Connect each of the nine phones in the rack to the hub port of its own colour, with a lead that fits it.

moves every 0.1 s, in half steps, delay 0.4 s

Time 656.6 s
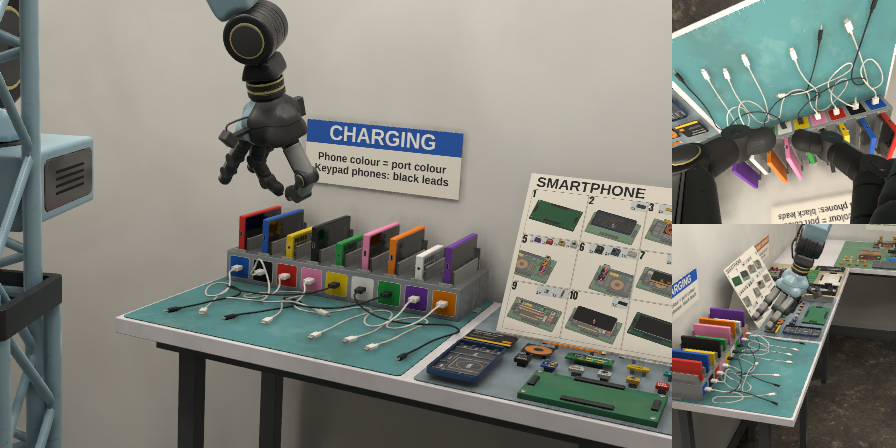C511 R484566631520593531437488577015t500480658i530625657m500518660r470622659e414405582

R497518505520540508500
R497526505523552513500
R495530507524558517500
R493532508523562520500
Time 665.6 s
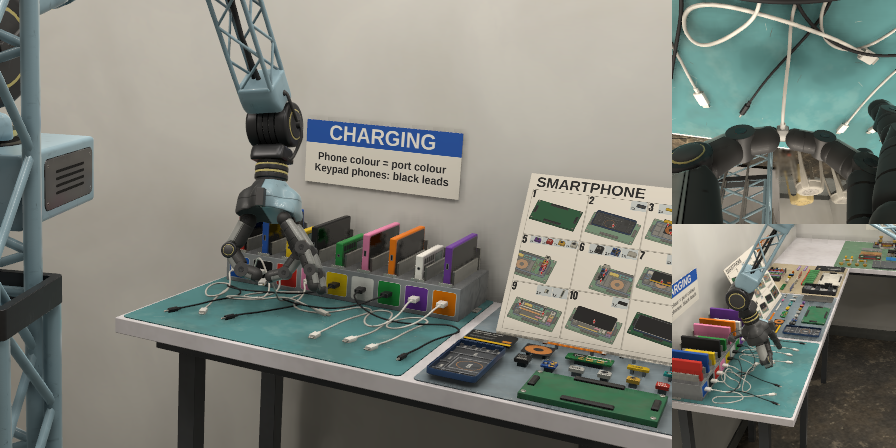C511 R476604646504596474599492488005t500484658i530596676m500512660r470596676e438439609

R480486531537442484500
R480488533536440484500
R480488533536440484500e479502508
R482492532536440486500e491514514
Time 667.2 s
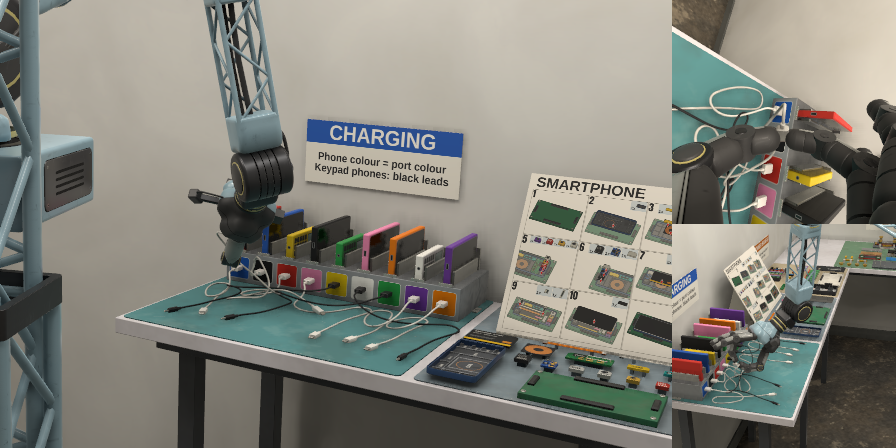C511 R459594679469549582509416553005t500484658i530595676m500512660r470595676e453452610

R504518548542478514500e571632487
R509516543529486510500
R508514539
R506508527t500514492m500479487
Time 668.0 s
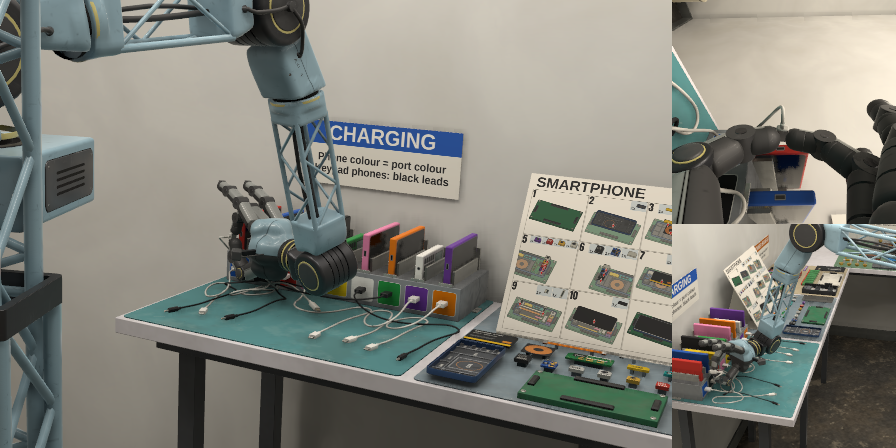C511 R458597697434499575506400505005t500484658i530595676m500512660r470595676e473492611

hold
hold
R502502502502500498500
R503502504499500496500
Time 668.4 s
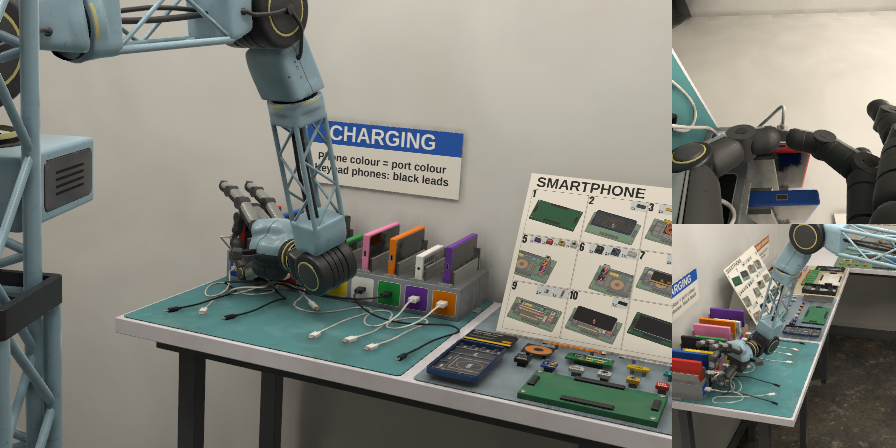C511 R458597697435499576507400505005t500484659i530595676m500512661r470594677e473492611

R504502507499502496500
R504502507499502494500
R504500507499502494500
R505500505
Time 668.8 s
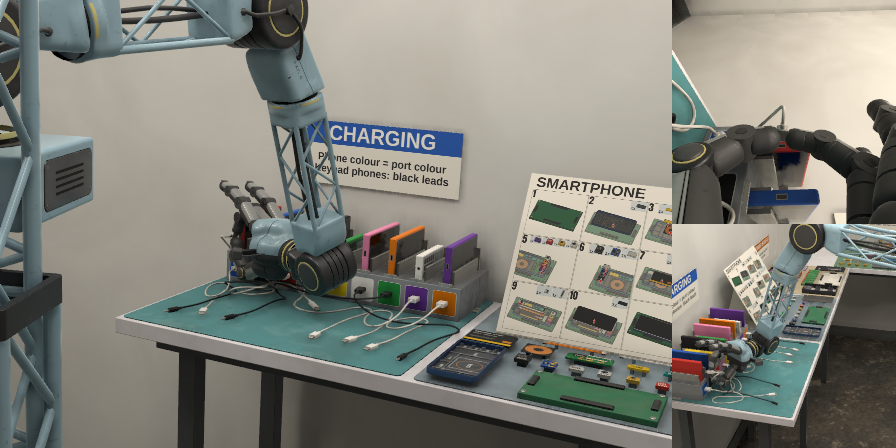C511 R458597697435500576507400505005t500484659i530595676m500512661r470594677e473491611

hold
R505504503502500498500
hold
R502502502
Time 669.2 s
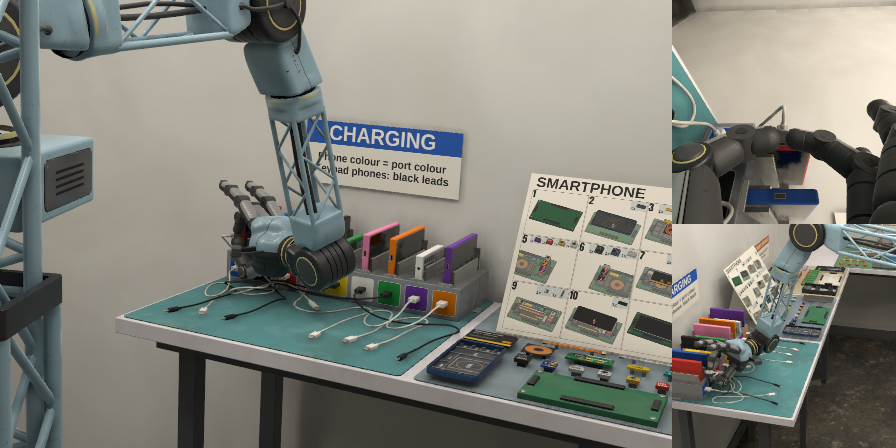C511 R458597698437503577504400507005t500484659i530595676m500512661r470594677e472489612

R502502502
R503502504502498500500
R503504505504496501500
R504504507
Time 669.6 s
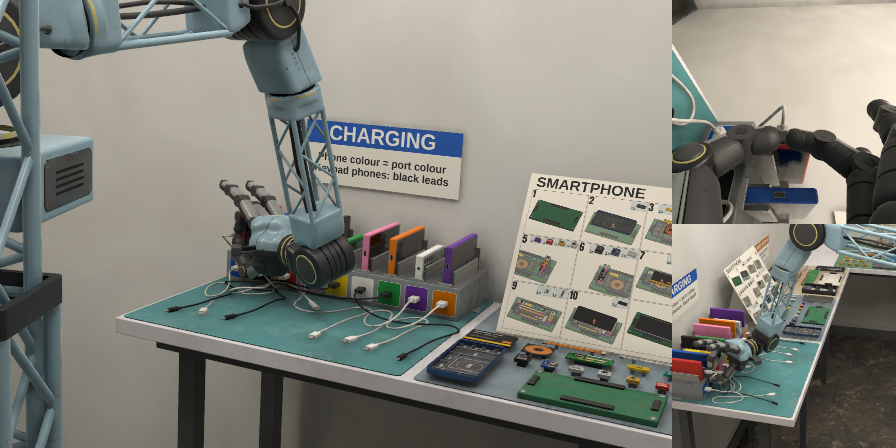C511 R459597699437503578504400507005t500484659i530595676m500512661r470594677e472489612

R504504507
R504502507
R506504507
R506502507
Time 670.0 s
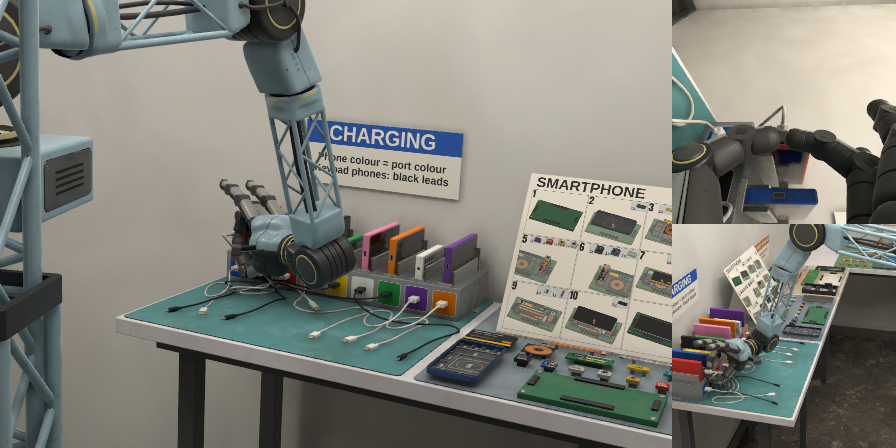C511 R459597699436502577505400507005t500484659i530595676m500512661r470594677e472490612

R508502507
hold
R508502507
hold
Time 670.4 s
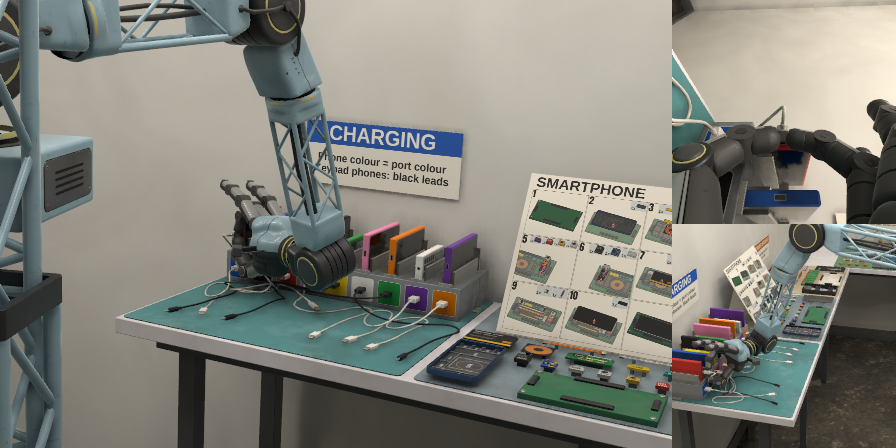C511 R459597700436502577505400506005t500484659i530595676m500512661r470594677e472491612

hold
R505500505
R505500503
R504500501
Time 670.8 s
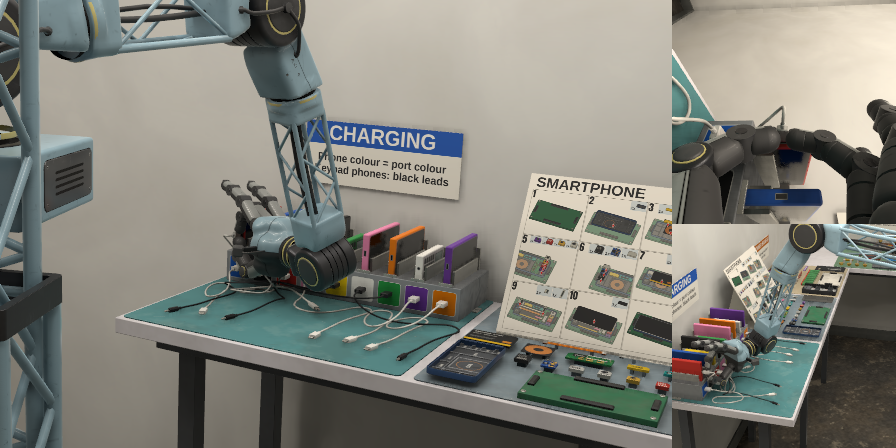C511 R459597700437502577505400507005t500484659i530595676m500512661r470594677e472491612

R504500499
R502500498
hold
R504500499
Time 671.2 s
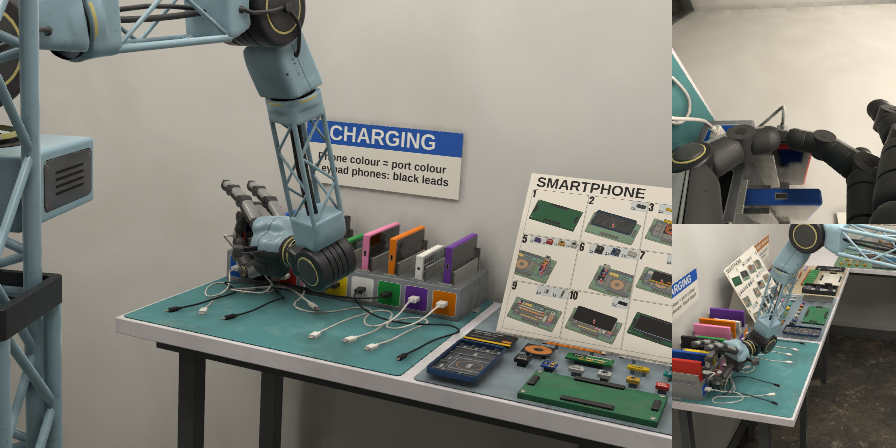C511 R459597700437502577505400507005t500484659i530595676m500512661r470594677e472491612

hold
hold
R504502501
hold
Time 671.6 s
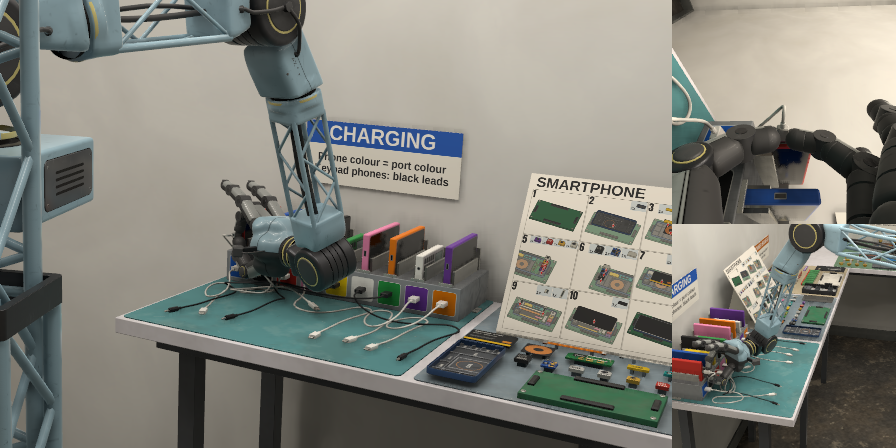C511 R459597700436501577505400506005t500484659i530595676m500512661r470594677e472491612

R505502503
hold
R505502503
hold
R505502505
hold
R505502505
R506502507
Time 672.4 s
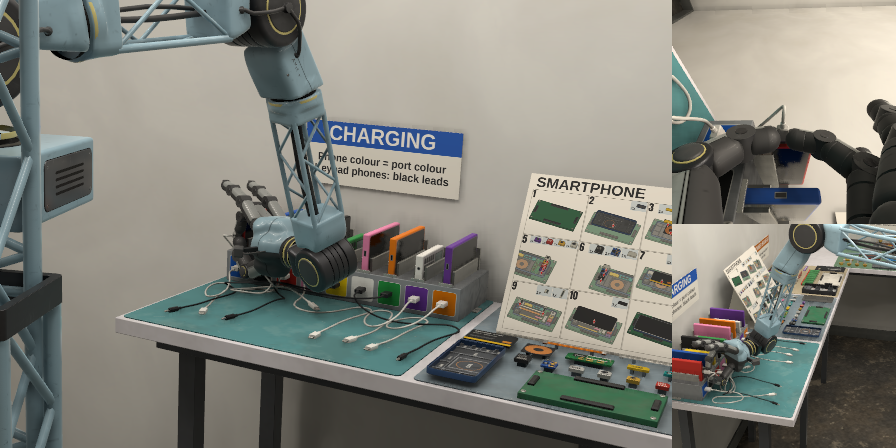C511 R459597700436501577505400506005t500484659i530595676m500512661r470594677e472491612

R506502507
R506502507
R506502509
hold
R508500509504498497500
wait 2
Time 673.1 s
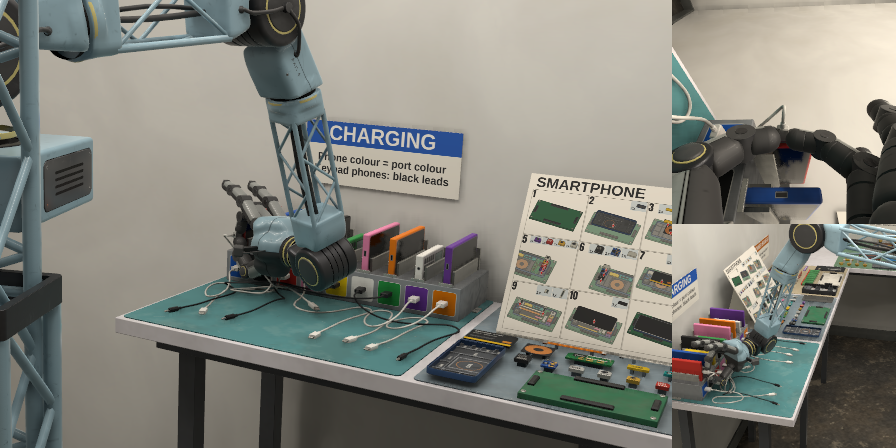C511 R459597701437502578505400507005t500484659i530595676m500512661r470594677e472491612

hold
R506500509
R508500511
hold
R508500511
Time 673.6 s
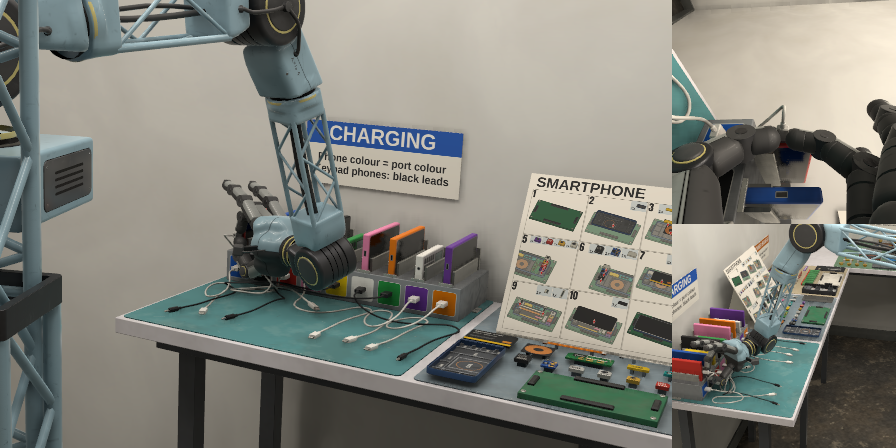C511 R459597701437502578506400508005t500484659i530595676m500512661r470594677e472491612

R509500512
hold
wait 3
R509500512
hold
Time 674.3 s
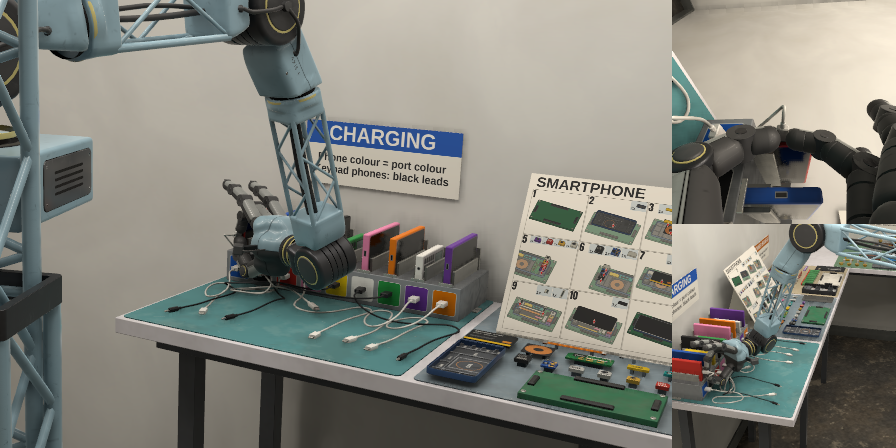C511 R459597701437503578506401508005t500484659i530595676m500512661r470594677e472491612

R509500514
hold
R511500514
hold
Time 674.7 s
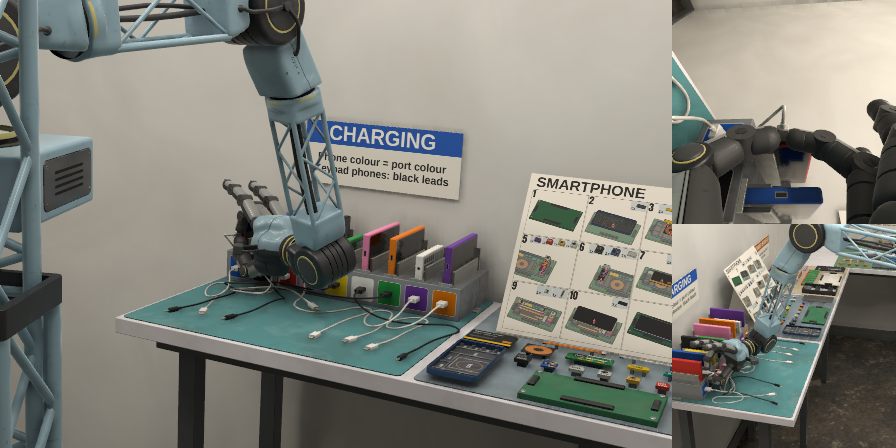C511 R459597701437503578506401508005t500484659i530595676m500512661r470594677e472491612

hold
hold
R511502514
R512500516
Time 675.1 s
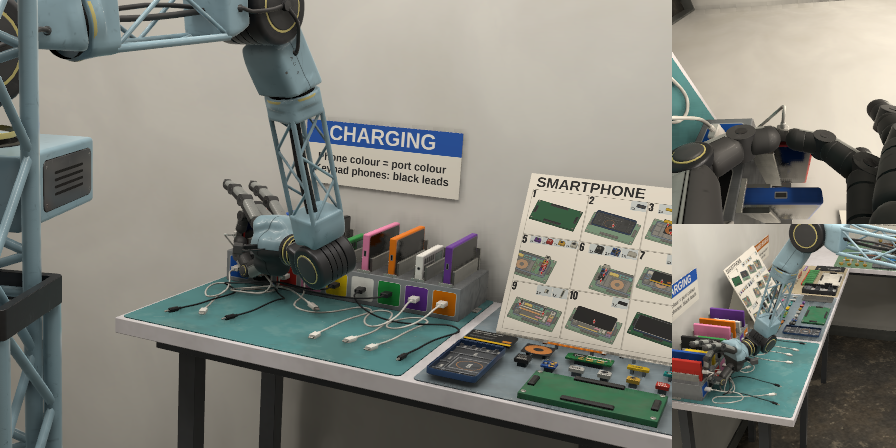C511 R459597701438503578506401509005t500484659i530595676m500512661r470594677e471491612

R512500518
hold
R514502516
R514504516
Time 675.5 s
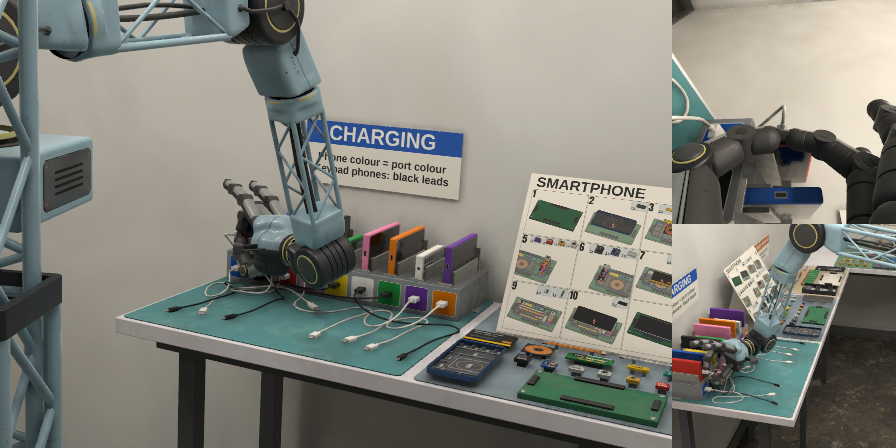C511 R459597701438503578507401509005t500484659i530595676m500512661r470594677e471491612

hold
hold
hold
R513504514
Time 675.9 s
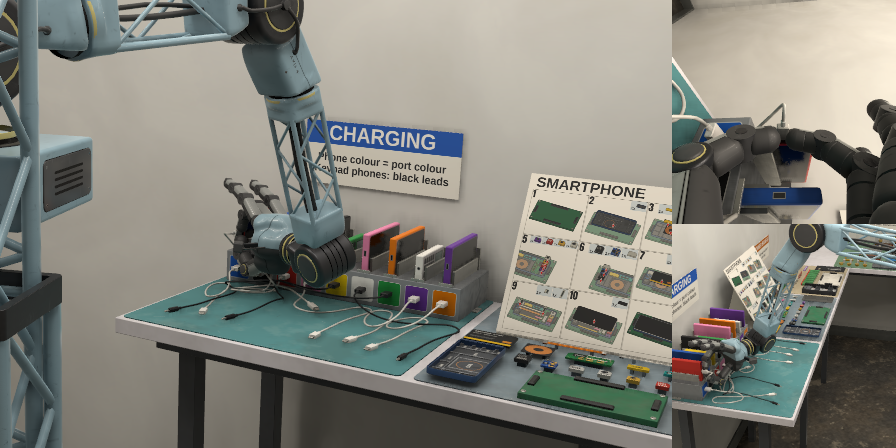C511 R460597702438503578507401509005t500484659i530595676m500512661r470594677e471491612

hold
hold
hold
hold
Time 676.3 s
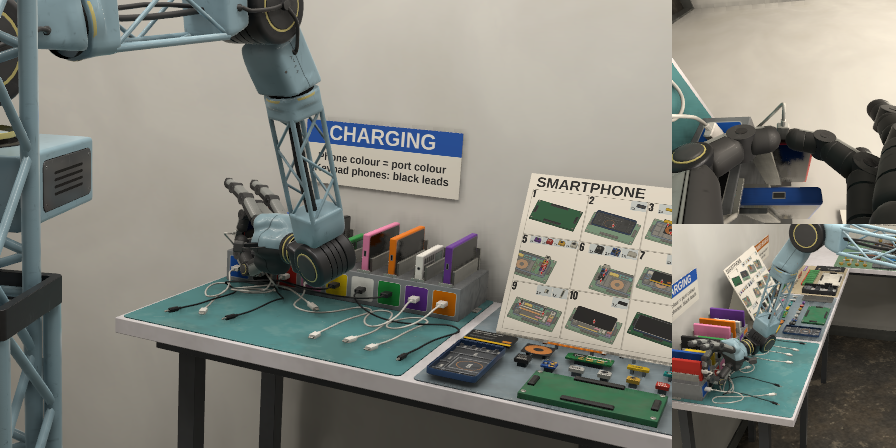C511 R460597703438503579507401509005t500484659i530595676m500512661r470594677e471491612

hold
hold
hold
hold
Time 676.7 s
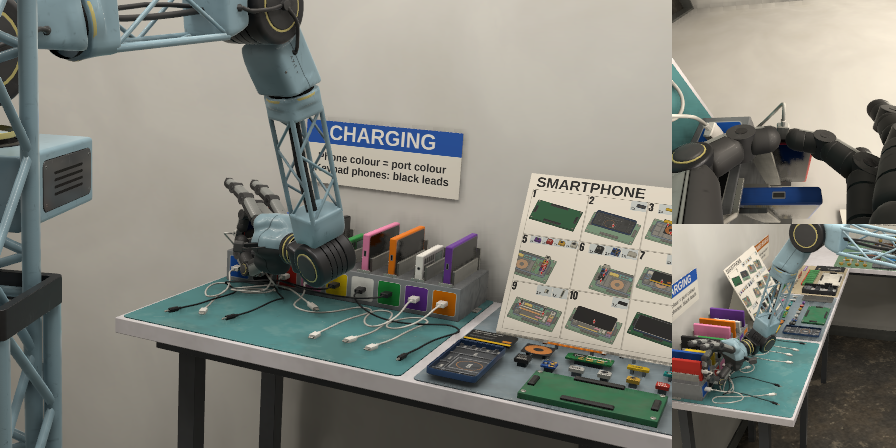C511 R460597703438503579507401509005t500484659i530595676m500512661r470594677e471491612

hold
hold
hold
R510504510t500514492i500501500m500479487r500502499
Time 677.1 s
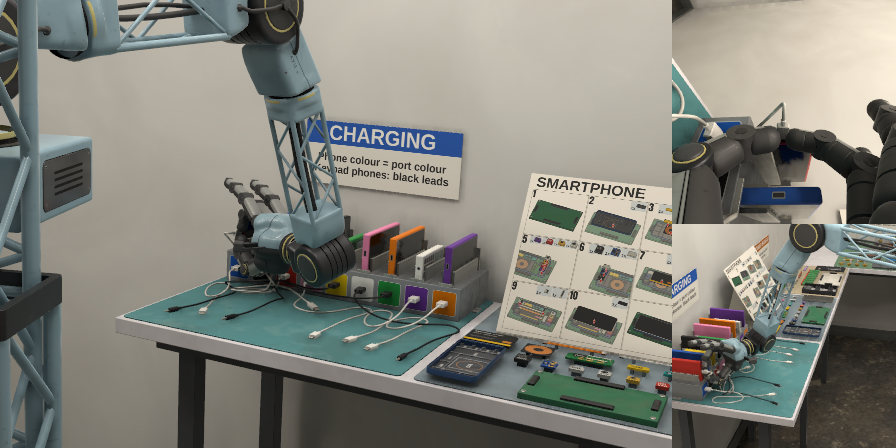C511 R460597703438503579507401509005t500484659i530595676m500512661r470594677e471491612

R508504509t500509494i500510495m500487491r500511494
R508504507t500501498i500520489m500499497r500520489
R505504505t500496499i500522486m500505499r500522487
Rt500495499i500519487m500506500r500519487
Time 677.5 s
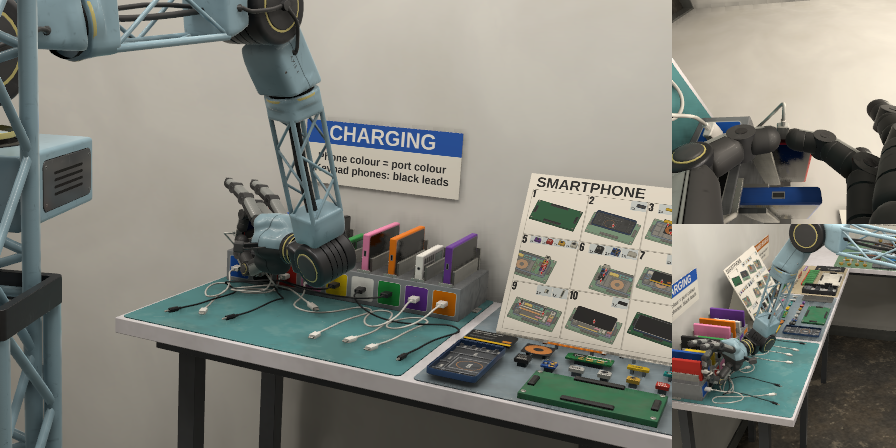C511 R460597703438503578507401509005t500484659i530595676m500512661r470594677e471491612

R505504503i500512490m500506501r500512491
R504504499t500495500i500507494r500507494
R503506495
R498508490507502496500t500496500r500503497
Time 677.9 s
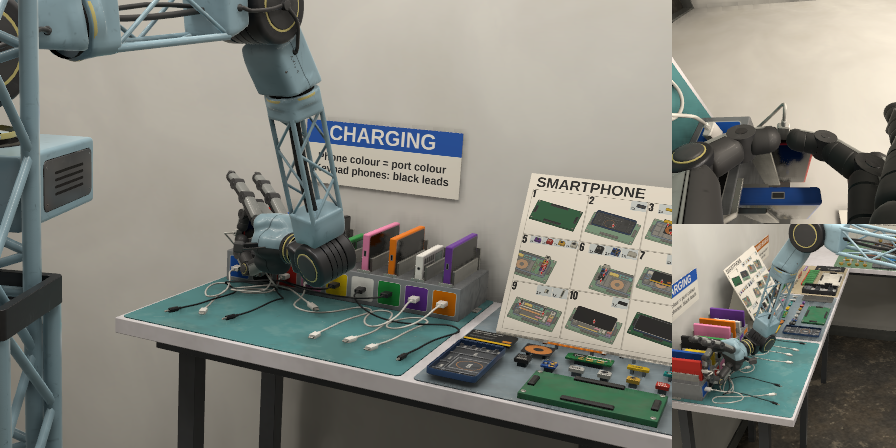C511 R460597703438503578506401508007t500483658i530615665m500514659r470615665e471490612

R493508487507508496500m500499500
R490508492510512498500
R489506494508514498500t500498501r500503497
R489506496506512499500
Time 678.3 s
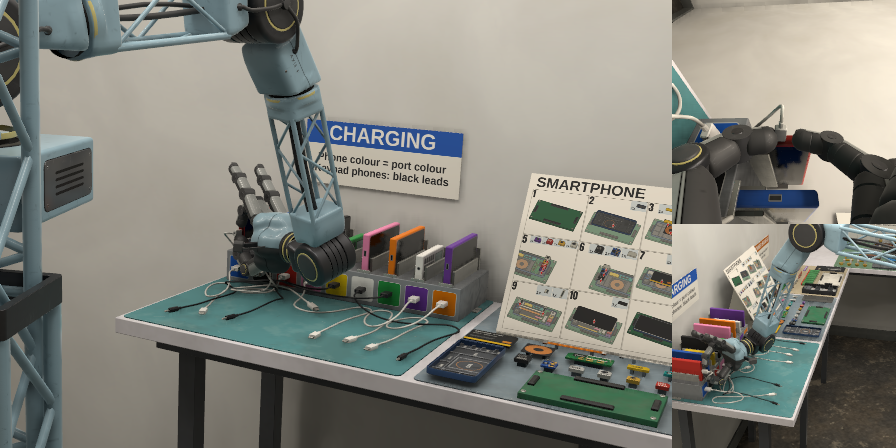C511 R459596702437502578505400507015t500481657i530624657m500518660r470624658e471490612

R492502500506508499500t500500501
R494502501t500501500
Rt500502500
Rt500502500
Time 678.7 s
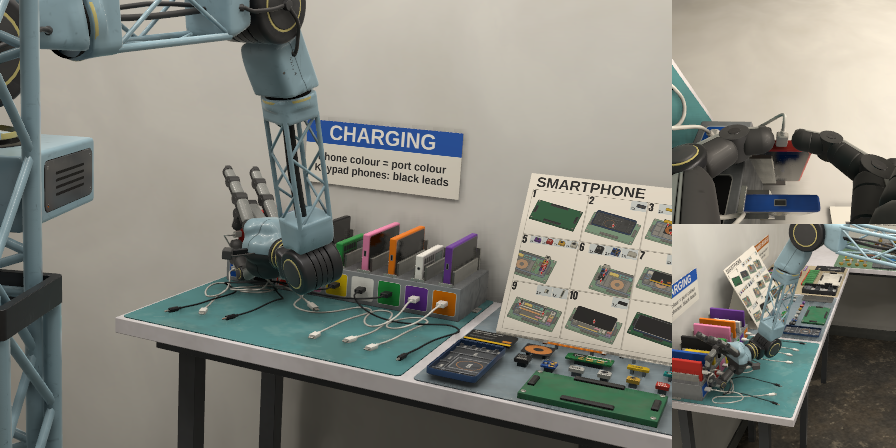C511 R457597701445499584503400501016t500478658i530624657m500518660r470622659e472490612

Rt500502500
Rt500502500m500498500r500502498
R498500500t500505500m500495500
R498498498m500495500
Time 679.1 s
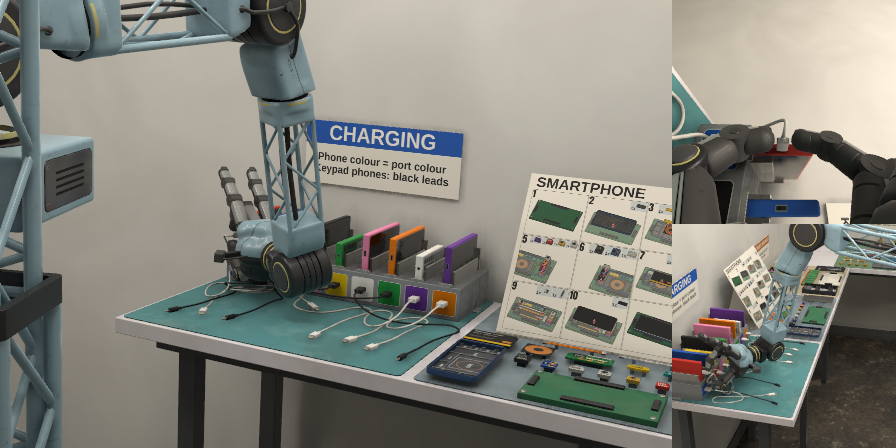C511 R456598701447498585503400499015t500479658i530624657m500518660r470622659e472490612

R498498498t500504500r500503497
R498498500t500503498i500499502m500494497r500502498
Rt500507496i500495505m500488493r500498502
Rt500505497i500493506m500491495r500494505
R500500502i500493506m500493497r500492506
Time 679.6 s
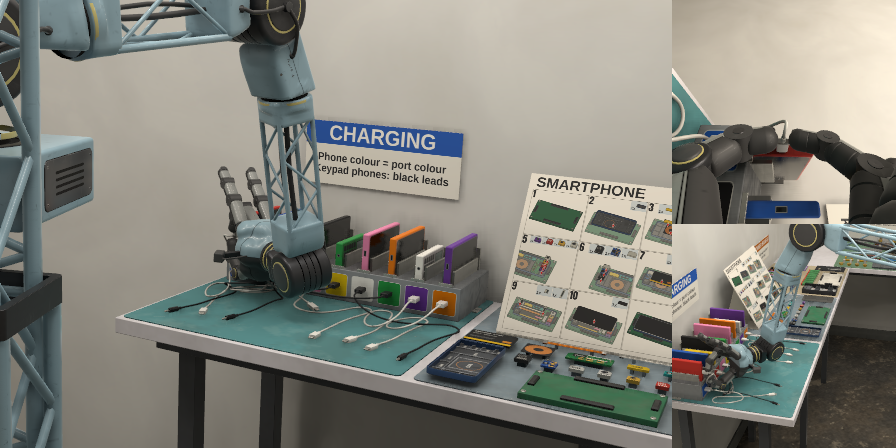C511 R456598701447498585503400499008t500483658i530624657m500514660r470621660e472490612

R503500504500502500500i500492506r500492506
R503500505i500492506r500493505
R506500509i500492506r500494504
R506500511i500492505r500495503
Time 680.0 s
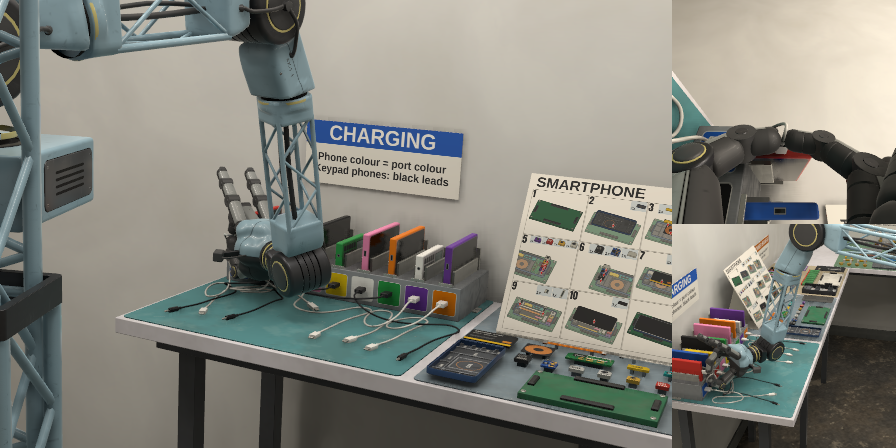C511 R456597701447498585503400499002t500485657i530619662m500510658r470617663e472490612

R507500515i500493504r500496502
R508498517r500496502
R510498520t500504499i500494503m500493498r500495503
R511498522t500505498i500494503m500492497r500494503
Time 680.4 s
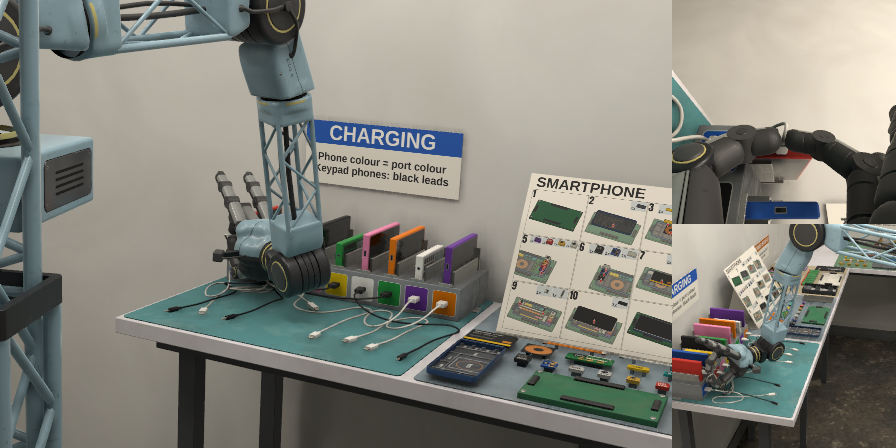C511 R456598701448498585503400500002t500485657i530610668m500510658r470609670e472490612

R511498524t500507498i500494503m500490496
Rt500507497i500495502m500488495
Rt500508497i500496502m500486495r500497501
Rt500510497i500496501m500484494r500497501
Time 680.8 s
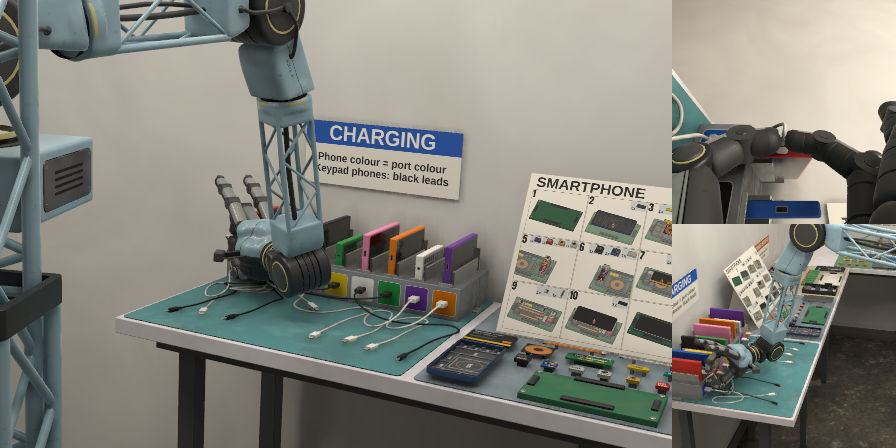C511 R456598701448498585503400500003t500485656i530602673m500511658r470603673e472491612

R511498524500498500500t500510496m500484493r500496501
hold
hold
R510498520t500509497i500501500m500484494
R508498519t500506498i500508497m500489496r500508497
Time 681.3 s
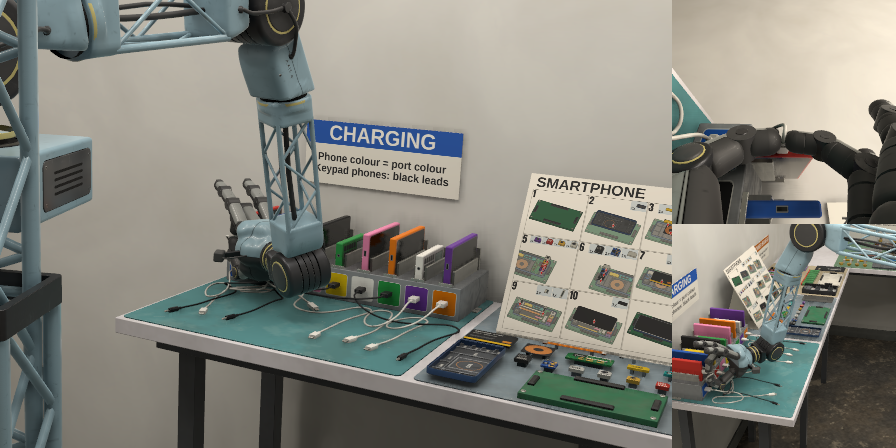C511 R456598701448498585503400500002t500486655i530594676m500511657r470596676e472491612

R507498515t500499501i500519490m500499501r500516491
R507498513t500495502i500522487m500506503r500522487
R504498509t500495502i500519487m500507503
R501498506t500495502i500514489m500507503r500513491
R498498500t500496502r500510492
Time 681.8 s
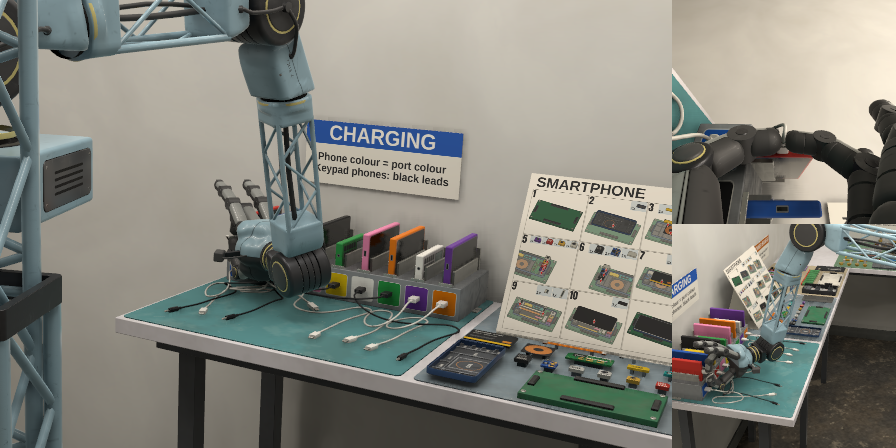C511 R456598701448498585503400500003t500485656i530602673m500511657r470601673e472490612

R499498496t500497502m500501501
R502500491m500499500
R509502484
R515500472t500500501
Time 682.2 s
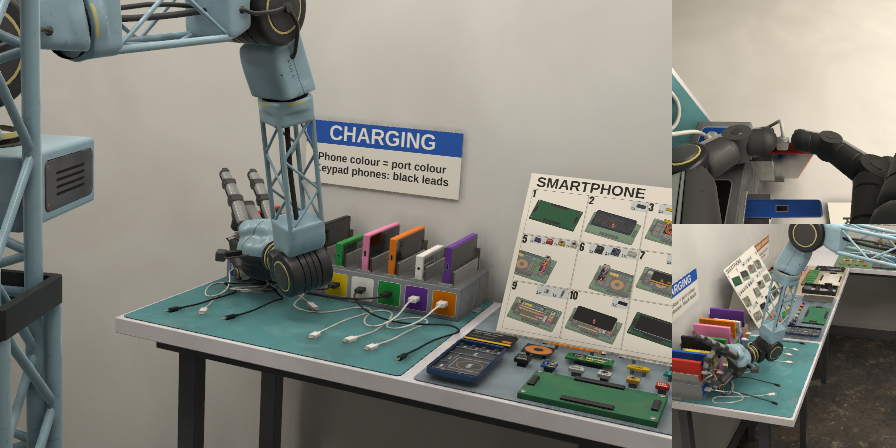C511 R457598702448498585503400500015t500480657i530623658m500518660r470621660e472490612

R519500463
R519500463t500501500
R518502470t500502499
R511502483
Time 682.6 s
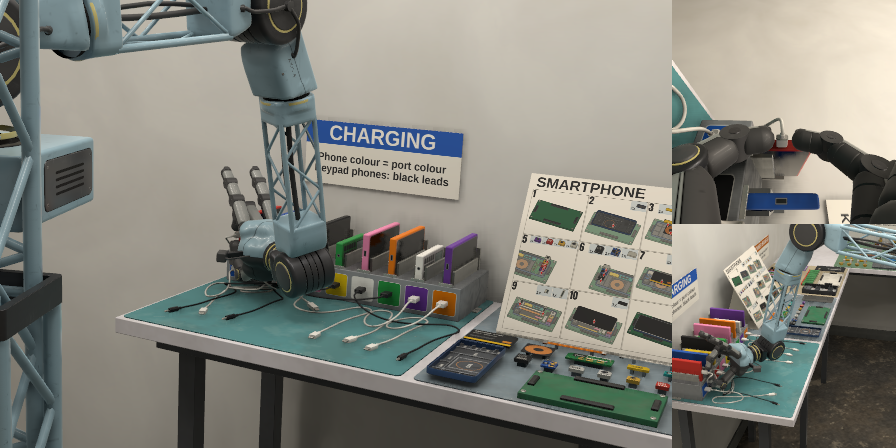C511 R458598699448498585503400500017t500478659i530624657m500518660r470625657e473490611

R503500493
hold
hold
hold
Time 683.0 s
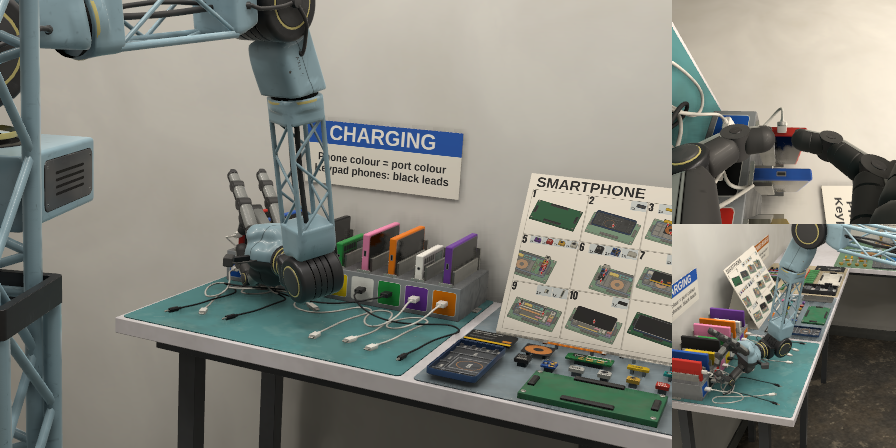C511 R462598692448498585503400500015t500479659i530624657m500518660r470625657e476489608

hold
hold
hold
hold
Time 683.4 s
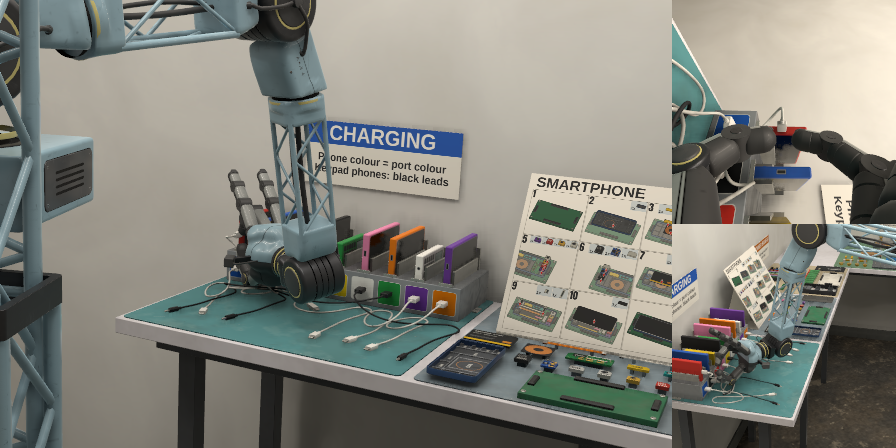C511 R462598692448498585503400500015t500480658i530624657m500518660r470625657e476489608

hold
hold
hold
hold
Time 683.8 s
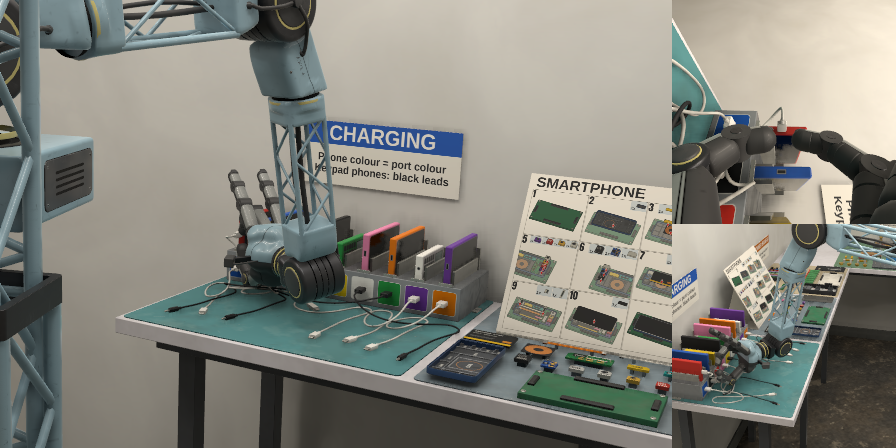C511 R462598692447498585503400500015t500480658i530624657m500518660r470625657e476489608

hold
R500500498
R499500486
R500498469498500500500
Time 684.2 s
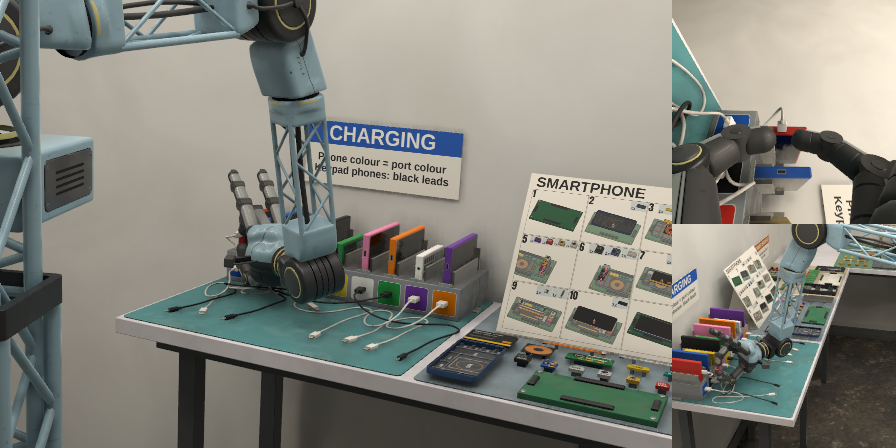C511 R462598692447498585503400500015t500480658i530624657m500518660r470625657e476489608

R499494455486504501500
R496490450471510500500
R490486451457516501500e459394500
R490486453447522503500e439378503
R487486458442526506500e430372496
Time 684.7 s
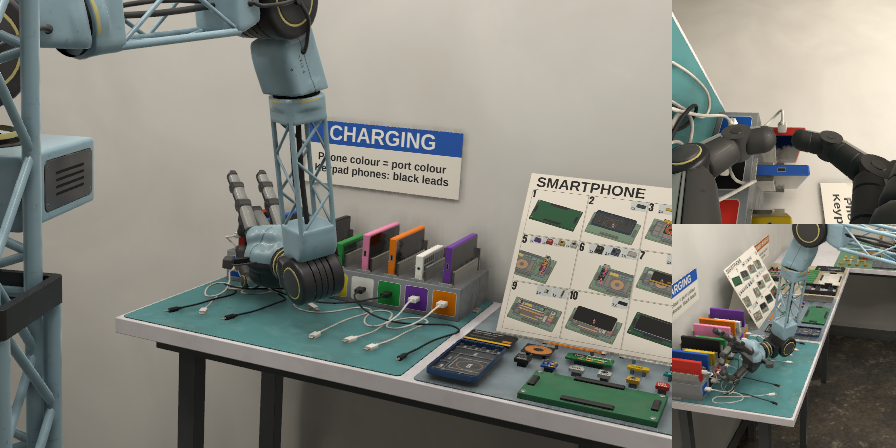C511 R462598686449502586504400504015t500480658i530624657m500518660r470625657e476485607

R487486458440530507500
R488488462440536507500
R487490466440540508500
R485492468441544510500
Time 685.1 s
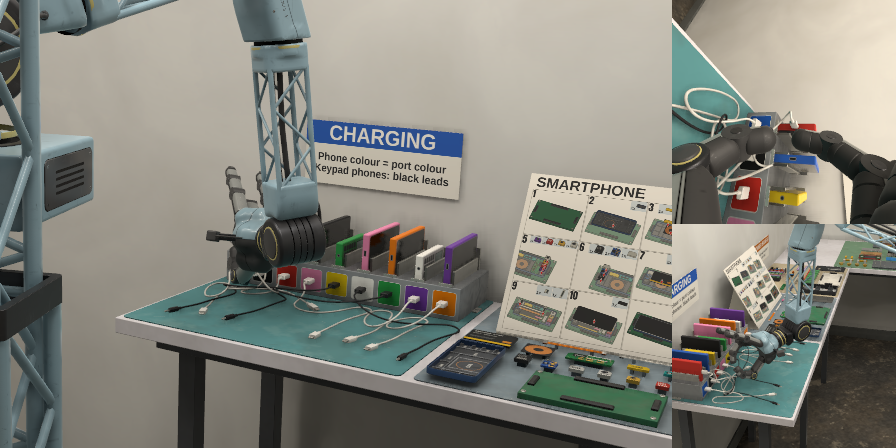C511 R460596676462531587511408538015t500480658i530624657m500518660r470625657e466461607

R486494470442546508500
R486496472446548507500
R487500476450548506500
R490502480452546506500
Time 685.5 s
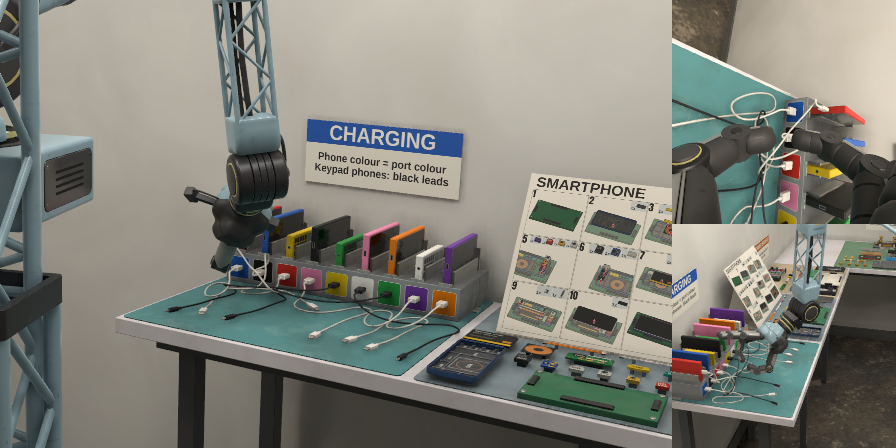C511 R458595668482565574533433566015t500480658i530624657m500518660r470625657e449438603

R490504484456544505500
R491506486458544505500
R493508485458546503500
R493508485457546501500e512512508
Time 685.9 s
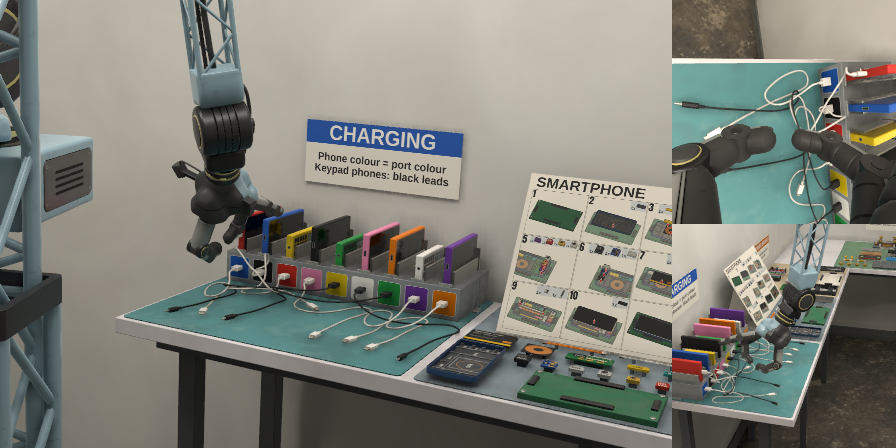C511 R455595662497585553558459570015t500480658i530624657m500518660r470625657e438427599

R489514486455548501500e494526528
R487520486453552500500e485542546
R489526486450554496500e482558559
R491530488450554494500
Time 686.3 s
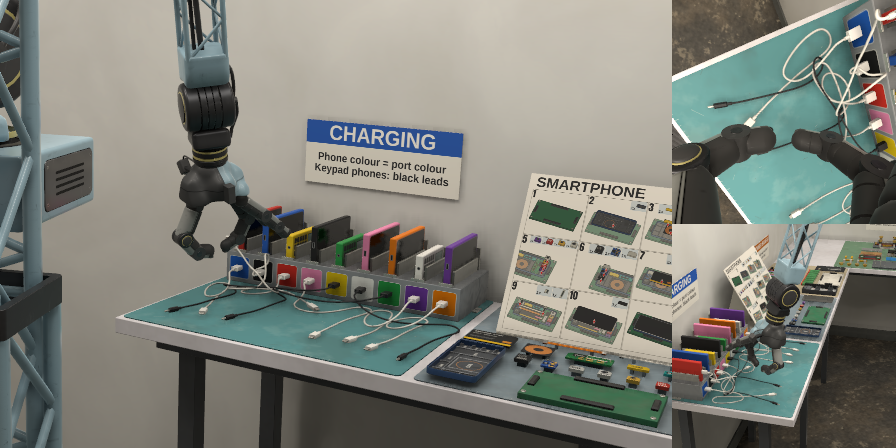C511 R454597656508598519584483552015t500480658i530624657m500518660r470625657e441425596

R492534489452548494500
R494536493458540493500
R497536496468528494500
R497534496483514495500
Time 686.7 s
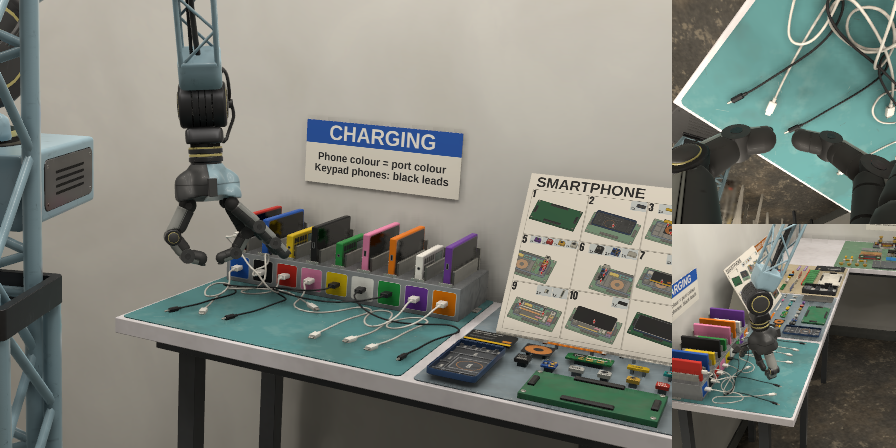C511 R452602652509598481598495519015t500480658i530624657m500518660r470625657e438436607

R500524498493506497500
hold
R500502500
hold
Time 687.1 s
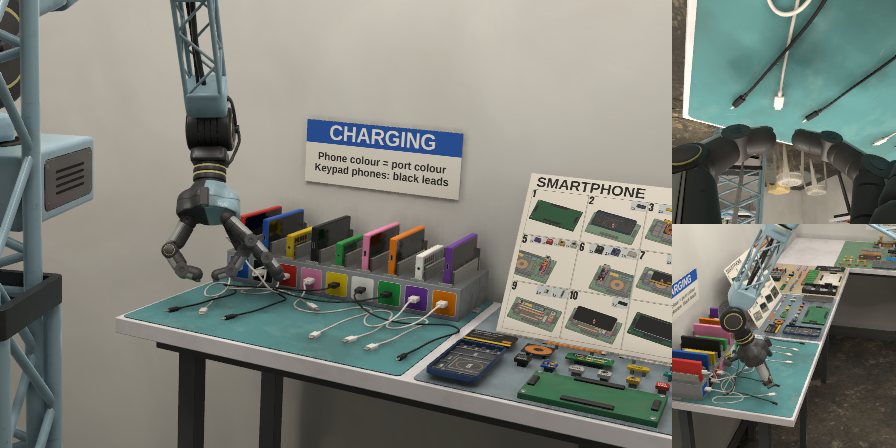C511 R451609650505590457600493498015t500480658i530624657m500518660r470625657e436451617

hold
R500504500
R500510498
R500520498
R500530498
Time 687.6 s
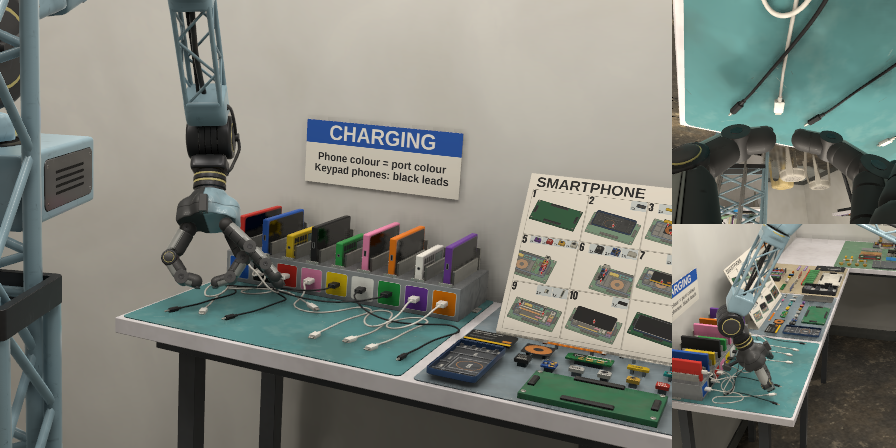C511 R451611650505590456600493497015t500480658i530624657m500518660r470625657e435452618

R500534498
R500532498
R500526500500500500500
R500520500e509518504
